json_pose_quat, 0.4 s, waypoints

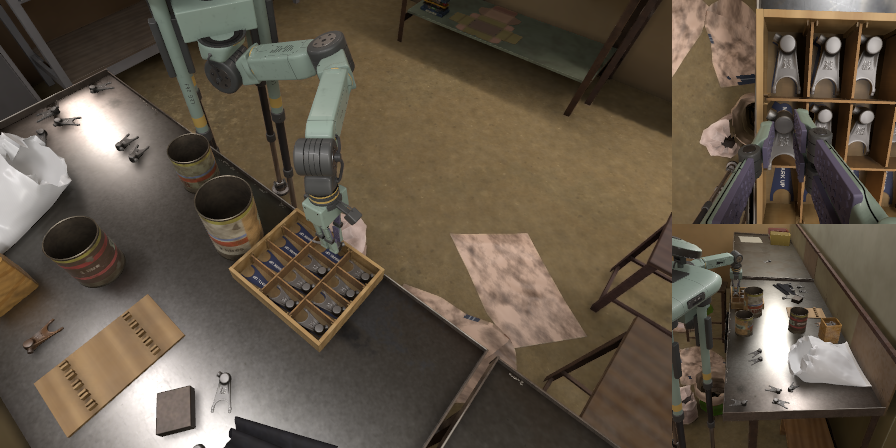R 841 80 87, 13 8 -99, 50 -87 0, 19. Base. Camera 1289 -87 840, -53 20 -82, 37 93 -1
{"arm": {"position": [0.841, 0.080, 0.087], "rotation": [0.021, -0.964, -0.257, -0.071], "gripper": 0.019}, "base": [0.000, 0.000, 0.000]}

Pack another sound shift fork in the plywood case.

{"arm": {"position": [0.842, 0.080, 0.058], "gripper": 0.016}}
